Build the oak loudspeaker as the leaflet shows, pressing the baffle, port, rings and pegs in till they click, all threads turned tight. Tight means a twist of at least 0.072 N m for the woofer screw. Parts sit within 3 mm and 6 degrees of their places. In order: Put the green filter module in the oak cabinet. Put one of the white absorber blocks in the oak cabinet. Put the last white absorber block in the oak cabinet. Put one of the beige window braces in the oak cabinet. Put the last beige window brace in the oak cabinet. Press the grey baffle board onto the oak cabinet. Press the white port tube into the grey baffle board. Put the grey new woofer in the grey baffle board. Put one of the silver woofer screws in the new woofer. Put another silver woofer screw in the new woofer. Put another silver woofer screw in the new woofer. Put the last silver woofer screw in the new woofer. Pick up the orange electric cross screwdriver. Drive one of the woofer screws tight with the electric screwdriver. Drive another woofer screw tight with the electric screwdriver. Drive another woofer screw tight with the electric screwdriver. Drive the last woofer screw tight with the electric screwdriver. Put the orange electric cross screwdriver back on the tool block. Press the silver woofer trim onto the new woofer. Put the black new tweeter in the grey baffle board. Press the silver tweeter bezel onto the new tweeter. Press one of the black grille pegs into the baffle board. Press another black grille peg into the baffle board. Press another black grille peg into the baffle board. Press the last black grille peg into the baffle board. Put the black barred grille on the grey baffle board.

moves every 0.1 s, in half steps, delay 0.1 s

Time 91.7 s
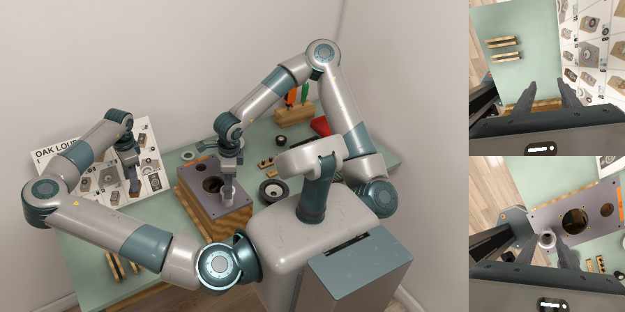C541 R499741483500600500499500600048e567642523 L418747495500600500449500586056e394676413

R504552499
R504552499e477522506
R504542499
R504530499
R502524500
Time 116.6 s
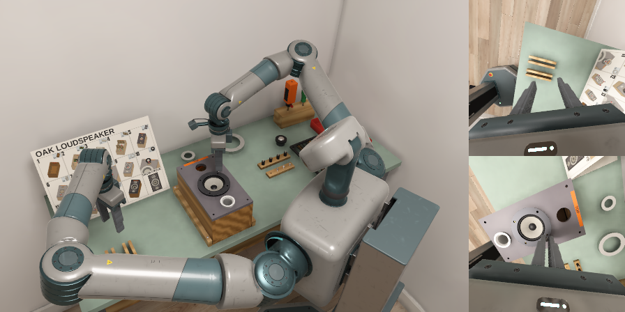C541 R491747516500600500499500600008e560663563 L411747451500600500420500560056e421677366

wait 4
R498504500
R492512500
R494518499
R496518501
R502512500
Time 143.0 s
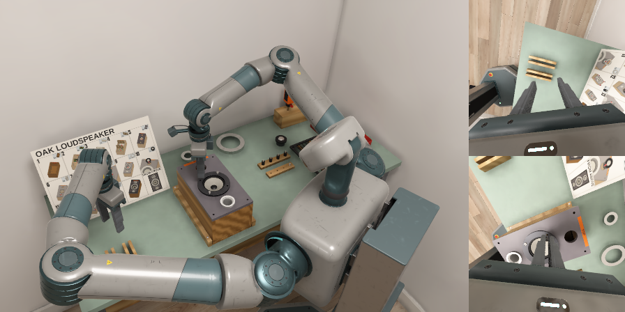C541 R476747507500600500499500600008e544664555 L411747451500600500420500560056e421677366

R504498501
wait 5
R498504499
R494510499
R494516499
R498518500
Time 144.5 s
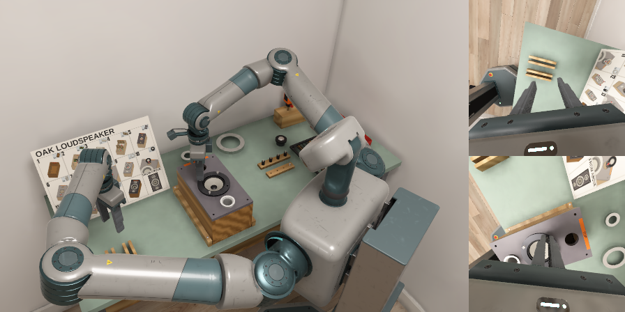C541 R474750507500600500499500600008e543666555 L411747451500600500420500560056e421676366

hold
R504504501
R504508501
R504514499
R502514500
R502510500500506500500
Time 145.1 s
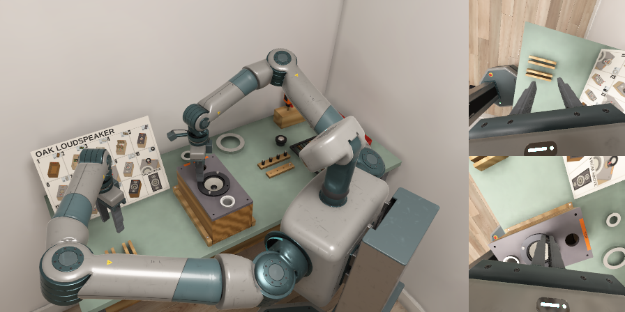C541 R474751507500600500499500600008e542667556 L411747451500600500420500560056e421677366

R502504500500514500500
R502502500500526502500
R502502500500534502500
R502500500500540500500
R502500500500540500500
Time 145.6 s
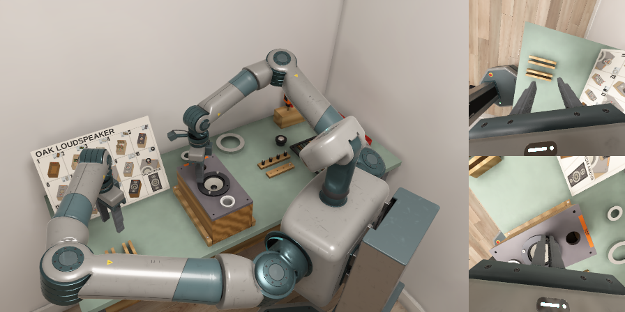C541 R475753507500600500512500599008e542667555 L411747451500600500420500560056e421677366

R502500500500540500500
R502500500500536500500e499490494
R502500500500528500500
R502500500500520500500
hold
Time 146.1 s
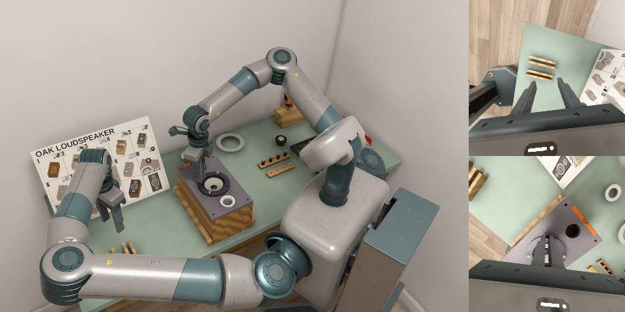C541 R475753507500600500538500593008e542664554 L411747451500600500420500560056e421677366

hold
R502500500499502502500
hold
hold
R502500500500500500500
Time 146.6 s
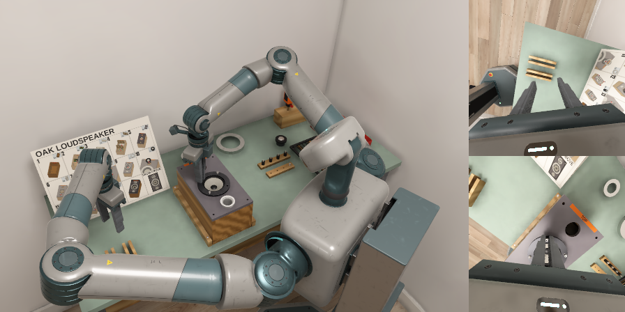C541 R475753507500600500542500591008e542664554 L411747451500600500420500560056e421677366

R502500500500500500511
hold
hold
hold
R504486501
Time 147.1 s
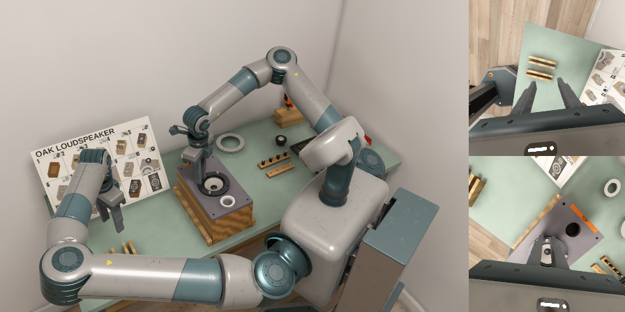C541 R474753507500600500543500590019e542664554 L411747451500600500420500560056e421677366

R504466501
R515448509500498500500
R536442522500496500500
R565452540500492500503
R592470558500486500500
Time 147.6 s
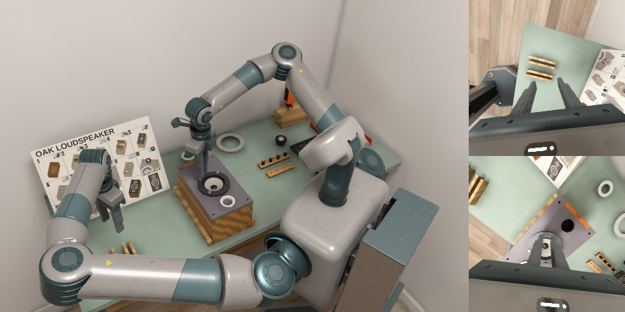C541 R478745509500600500541500591019e546661555 L411747451500600500420500560056e421677366

R611486567500484500500e611504557
R619496574500484500500e623510556
R621504573500484500504e626518553
R619510574500484498500e627528549
R617524572500482498500e626538545
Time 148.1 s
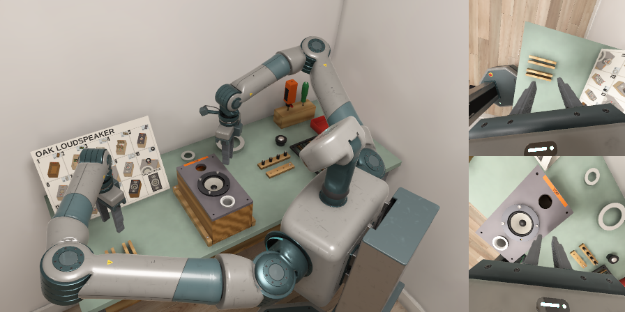C541 R498743522499600500532500595026e570661566 L411747451500600500420500560056e421677366

R614538571501484498500
R612550569501484498500
R609558568501484498500
R607560566500484500503
R607560566500486500500e626564508
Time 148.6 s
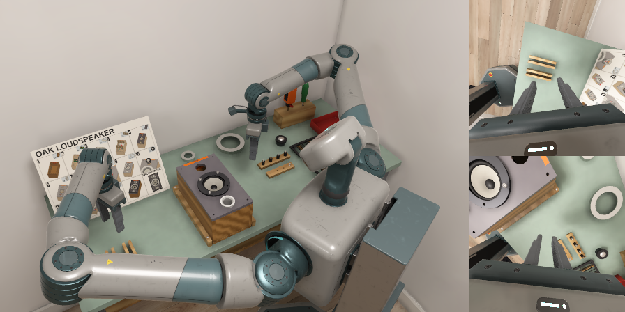C541 R525752539500600500518500598027e598671575 L411747451500600500420500560056e421676366

R609560566500486500500e630564499
R607560566501484498500e624562492
R607560566501484498500e622566485
R606560565502484500500e619566475
R602558562500486500500
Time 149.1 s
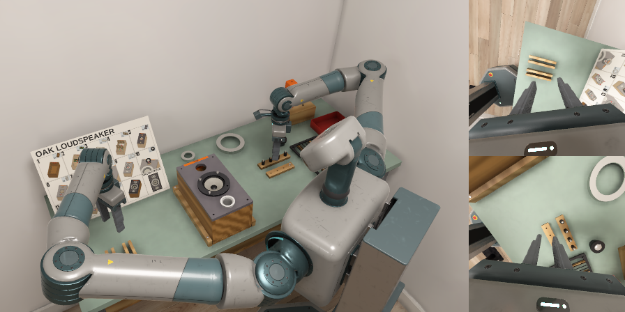C541 R547766554500600500507500600029e627686575 L411747451500600500420500560056e421677366

R592552556500488500500
R573546544502490500500
R546538528
R522528513
R507516504
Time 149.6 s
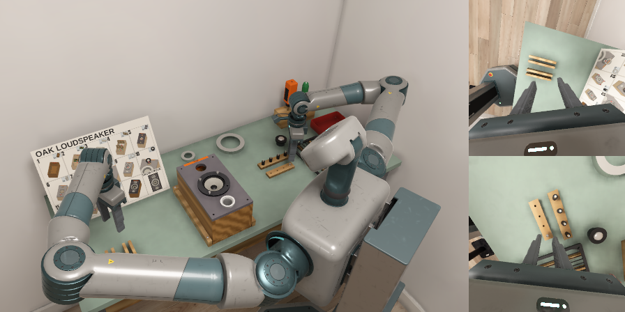C541 R564776564499600500499500600029e648697568 L412747451500600500420500560056e421677366

hold
hold
R501496498500500500500
hold
hold
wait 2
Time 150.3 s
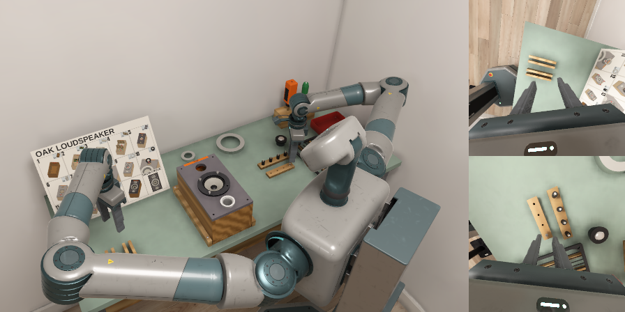C541 R564778564500600500499500600029e649698568 L411747451500600500420500560056e421677366

R498498499
R497498497
hold
hold
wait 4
R500510498500500500497
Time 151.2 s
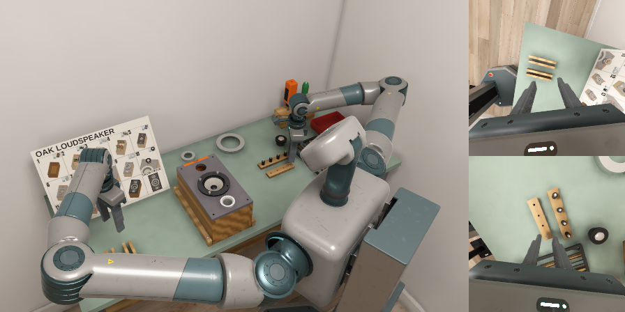C541 R564778564500600500499500600029e648698568 L411747451500600500420500560056e421677366

R500524498
R501536498500500500497
R501538498
R501532498500500500497
R501524498
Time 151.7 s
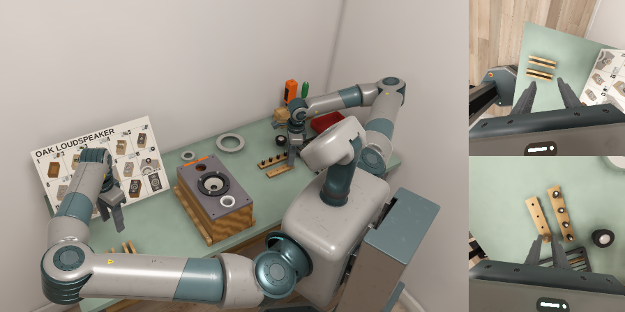C541 R563784564500600500499500600021e647699569 L411747451500600500420500560056e421677366

R501514498
hold
hold
hold
R502498500500500500497
hold
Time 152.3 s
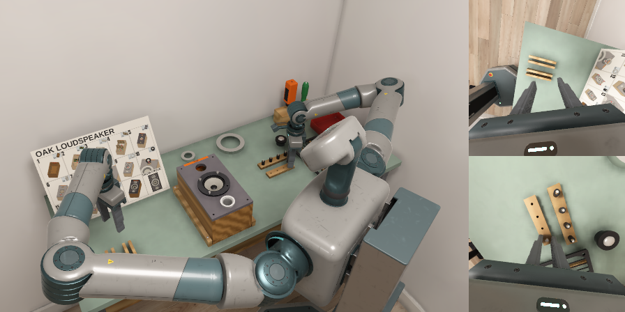C541 R563787564500600500499500600021e646700569 L411747451500600500420500560056e421677366

R501498498500500500497
hold
R500498498500500500497
hold
R500498500502500500497
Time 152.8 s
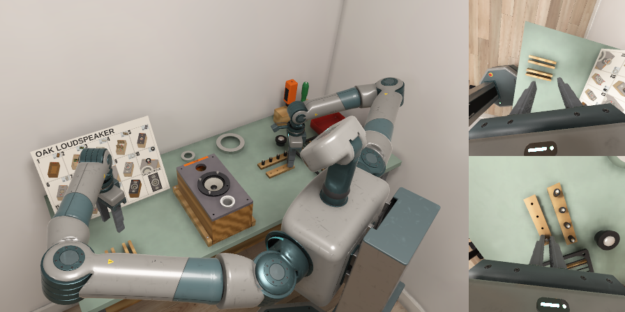C541 R564787564500600500499500600013e646700569 L411747451500600500420500560056e421677366

hold
R501498498500500500497
hold
hold
hold
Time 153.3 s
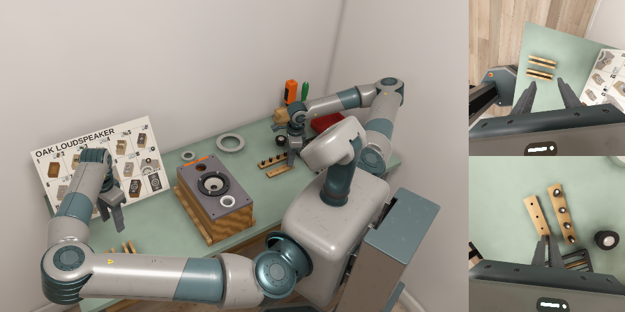C541 R563787564500600500499500600008e646700569 L411747451500600500420500560056e421677366

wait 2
R501482498
R501466498
R501452498
R497444495500498500500
R481434480500490500500e477470508
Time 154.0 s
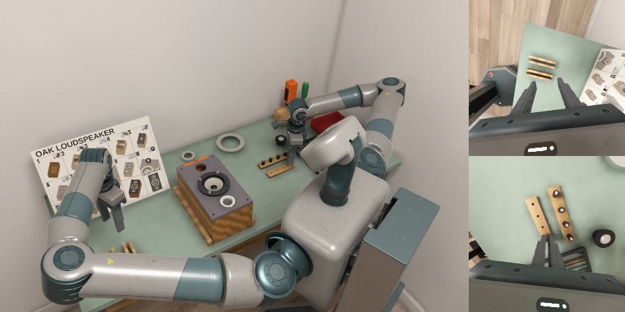C541 R564784564500600500499500600008e647699569 L411747451500600500420500560056e421677366

R461426458500480500500
R437424437502470500500
R424428424502464500500
R416432416500460500500
R415436412498460500500
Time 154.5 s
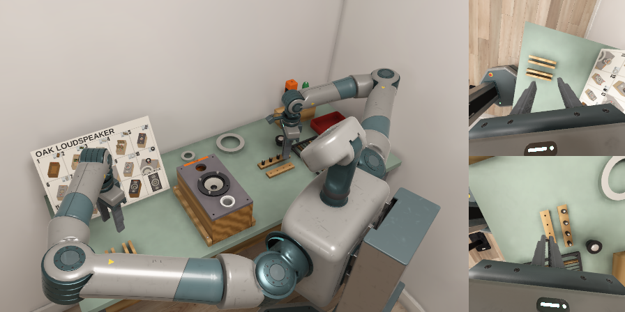C541 R554768555500600501484499599008e637691572 L411747451500600500420500560056e421677366

R412436410498460500500e370428517
R412436410500460500500e367426510
R413436412500458500500e366426500
R415436412498458500500e370434491
R413436412498458500500e370436482
